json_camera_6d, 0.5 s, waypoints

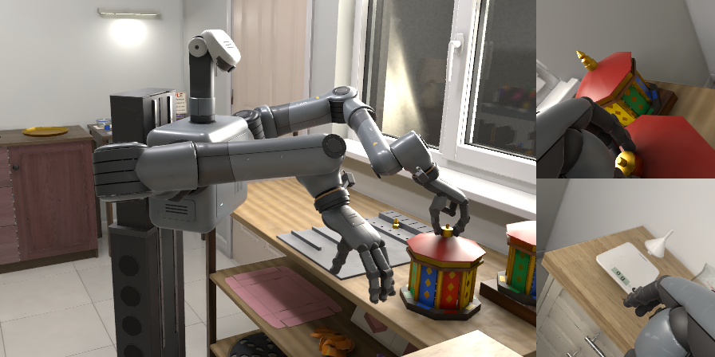R 166 182 994, -2 96 27, 66 21 -72, 96, tips 17 -13 122, 29 106 123, 6 107 125, -18 107 121. L 435 123 1335, -2 96 28, -100 -1 -4, 25, tips 16 -25 124, 25 -67 124, 6 -66 124, -13 -42 57. Base. Camera 665, 2 -96 -27
{"right": {"position": [0.166, 0.182, 0.994], "rotation": [0.754, -0.166, 0.636, 0.657, 0.214, -0.723], "gripper": 0.096, "thumb": [0.017, -0.013, 0.122], "index": [0.029, 0.106, 0.123], "middle": [0.006, 0.107, 0.125], "ring": [-0.018, 0.107, 0.121]}, "left": {"position": [0.435, 0.123, 1.335], "rotation": [0.039, 0.276, -0.960, -0.999, -0.013, -0.044], "gripper": 0.025, "thumb": [0.016, -0.025, 0.124], "index": [0.025, -0.067, 0.124], "middle": [0.006, -0.066, 0.124], "ring": [-0.013, -0.042, 0.057]}, "base": [0.000, 0.000, 0.000]}

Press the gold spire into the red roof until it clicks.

{"right": {"position": [0.166, 0.182, 0.995], "rotation": [0.754, -0.166, 0.636, 0.657, 0.214, -0.723], "gripper": 0.096, "thumb": [0.017, -0.013, 0.122], "index": [0.029, 0.106, 0.124], "middle": [0.006, 0.107, 0.125], "ring": [-0.018, 0.107, 0.121]}, "left": {"position": [0.435, 0.124, 1.335], "rotation": [0.039, 0.276, -0.960, -0.999, -0.013, -0.044], "gripper": 0.043, "thumb": [0.016, -0.017, 0.124], "index": [0.026, -0.076, 0.124], "middle": [0.006, -0.076, 0.124], "ring": [-0.013, -0.040, 0.066]}, "base": [0.000, 0.000, 0.000]}
